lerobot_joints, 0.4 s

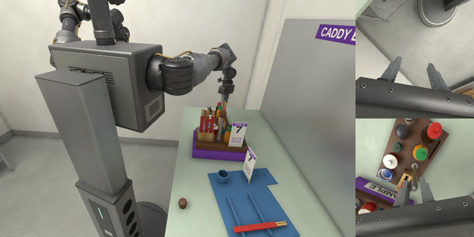R joints 93 15 -134 38 -63 35 -121, 686 -343 1000, 0 0 -100, 88 -48 0, 24. L joints 131 37 -111 130 -72 28 -119, 409 238 1220, 0 0 -100, -86 51 0, 60. Torso joints 855. Base. Camera -428 -483 1507, 78 35 -51, 41 -91 0
{"right_j1.pos": 93.5, "right_j2.pos": 14.8, "right_j3.pos": -134.2, "right_j4.pos": 38.0, "right_j5.pos": -62.8, "right_j6.pos": 35.3, "right_j7.pos": -120.8, "right_grip.pos": 22, "left_j1.pos": 131.3, "left_j2.pos": 36.7, "left_j3.pos": -111.0, "left_j4.pos": 130.1, "left_j5.pos": -72.4, "left_j6.pos": 27.9, "left_j7.pos": -118.7, "left_grip.pos": 54, "t1.pos": 854.9, "forward.pos": 0.0, "left.pos": 0.0, "turn_left.pos": 0.0}

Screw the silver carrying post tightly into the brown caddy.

{"right_j1.pos": 93.5, "right_j2.pos": 14.7, "right_j3.pos": -134.5, "right_j4.pos": 37.8, "right_j5.pos": -62.8, "right_j6.pos": 35.6, "right_j7.pos": -120.9, "right_grip.pos": 2, "left_j1.pos": 131.3, "left_j2.pos": 36.7, "left_j3.pos": -111.0, "left_j4.pos": 130.0, "left_j5.pos": -72.4, "left_j6.pos": 27.9, "left_j7.pos": -118.8, "left_grip.pos": 54, "t1.pos": 854.9, "forward.pos": 0.0, "left.pos": 0.0, "turn_left.pos": 0.0}
